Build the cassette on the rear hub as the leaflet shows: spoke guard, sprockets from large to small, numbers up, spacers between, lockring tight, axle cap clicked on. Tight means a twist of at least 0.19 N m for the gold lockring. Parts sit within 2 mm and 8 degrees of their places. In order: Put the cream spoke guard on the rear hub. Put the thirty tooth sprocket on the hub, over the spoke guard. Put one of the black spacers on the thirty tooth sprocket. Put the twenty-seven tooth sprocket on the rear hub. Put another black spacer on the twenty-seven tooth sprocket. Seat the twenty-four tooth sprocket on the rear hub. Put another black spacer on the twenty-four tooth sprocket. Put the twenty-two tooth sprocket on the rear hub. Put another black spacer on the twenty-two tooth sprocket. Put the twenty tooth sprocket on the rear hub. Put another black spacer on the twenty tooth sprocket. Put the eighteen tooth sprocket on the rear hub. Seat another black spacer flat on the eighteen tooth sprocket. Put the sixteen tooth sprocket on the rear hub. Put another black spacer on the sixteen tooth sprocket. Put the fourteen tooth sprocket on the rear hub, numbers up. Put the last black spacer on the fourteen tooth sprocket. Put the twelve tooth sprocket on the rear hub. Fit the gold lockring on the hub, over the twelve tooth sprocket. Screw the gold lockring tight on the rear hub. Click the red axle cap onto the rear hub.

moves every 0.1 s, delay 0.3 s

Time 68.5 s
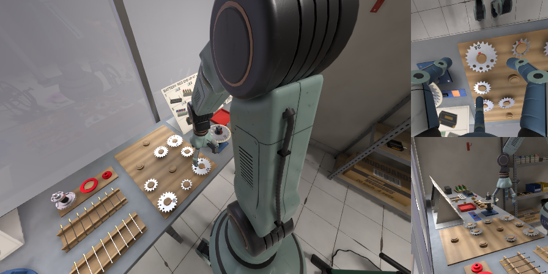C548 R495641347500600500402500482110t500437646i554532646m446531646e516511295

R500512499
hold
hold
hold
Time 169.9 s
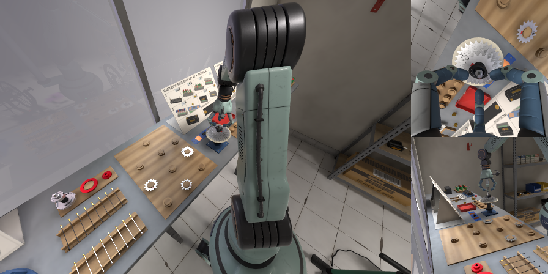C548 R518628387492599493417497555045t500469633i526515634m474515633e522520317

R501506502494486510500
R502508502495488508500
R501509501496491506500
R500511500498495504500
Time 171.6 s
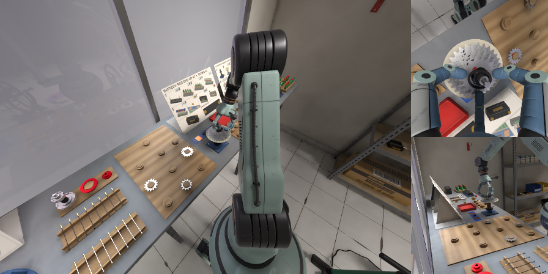C548 R518637388475593473405481525051t500467634i529517634m471517633e527530333

hold
hold
Ri495497499m505497500
Ri495497500
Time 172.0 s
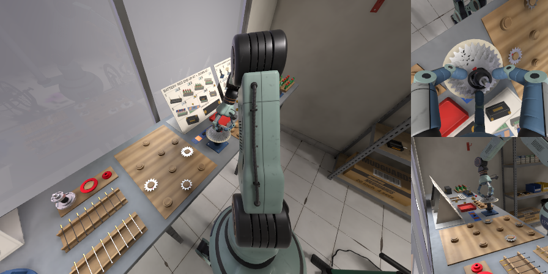C548 R518637388475593473405481525046t500469633i527516634m473516633e527530333

Rt500496501i495497500m504498500
Rt500504500i498499499m502499499
Rt500505499i496498497m503498498
Rt500506498
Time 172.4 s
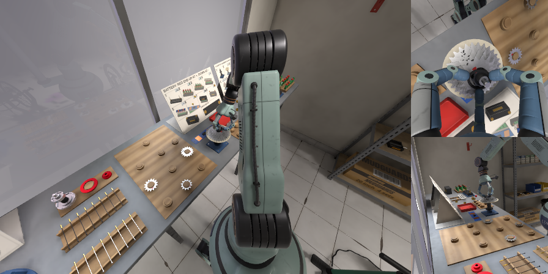C548 R518637388475593473405481525038t500472633i523513633m477513633e527530333

R500501500
Ri497498498
hold
hold
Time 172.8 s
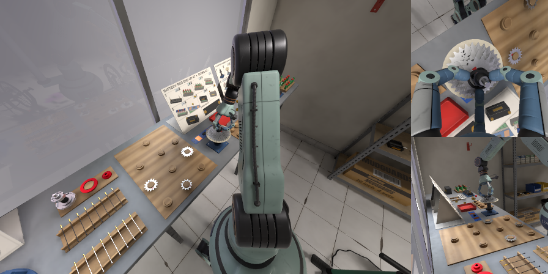C548 R518637388475593473405481525037t500473633i523513633m477513633e527530333

R500500500
R499499500501500499500
R499497499503500497500
R499496498506500494500
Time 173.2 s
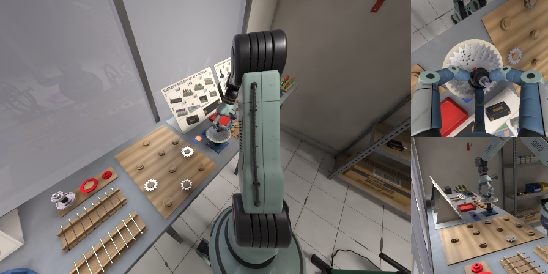C548 R518637388475593473405481525037t500473633i524513633m477513633e527530333

R499496498509499492500
R498497498510500491500
R498497497511500490500
R498497497511500490500
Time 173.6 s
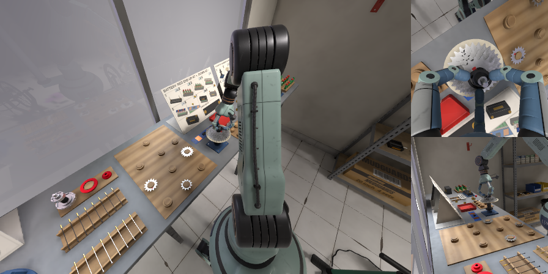C548 R518636387481596479404486524037t500473633i524513633m477513633e526527330

R498498498509500491500
R499499499507500493500
R499500500505500496500
R500500500502500498500
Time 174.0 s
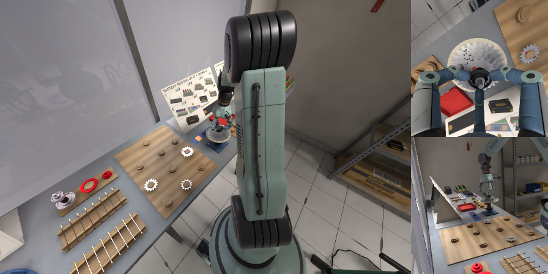C548 R518635387494600495403496522037t500473633i524513633m477513633e522521321

R500500500i495498498m504499498
hold
hold
hold
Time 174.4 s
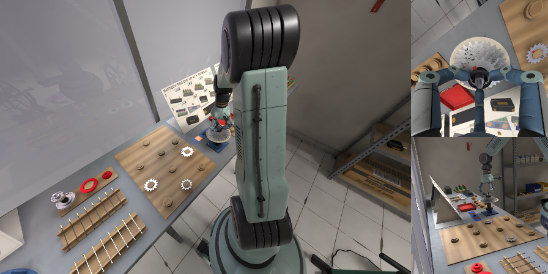C548 R518635387500600500402500522037t500474633i524513633m477513633e520520317

R500501501
R500503501
R500505500
R500506499i497499499
R500506500
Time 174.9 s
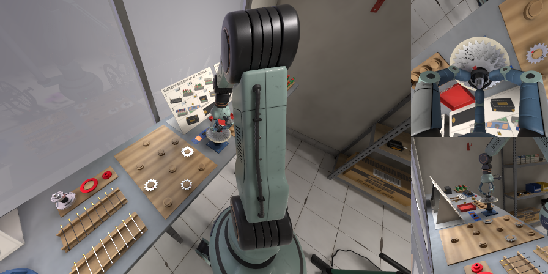C548 R518635387500600500402500522036t500474632i523513633m478513633e520520317

R500506500
R500506500
Rm503498499
hold
